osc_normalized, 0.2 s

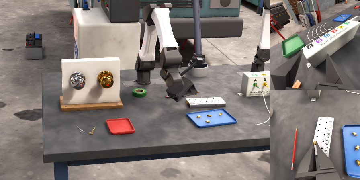R 337 -163 878, -19 62 -76, 97 26 -3, 8. L 274 364 933, 79 -49 -37, -61 -68 -41, 75. Camera 1931 -910 1603, -88 27 -39, 28 96 3

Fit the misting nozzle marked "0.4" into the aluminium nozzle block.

[0.001, -0.002, 0.002, 0.015, -0.004, -0.004, 1.00, 0.000, 0.000, 0.000, 0.000, 0.000, 0.000, -1.00]
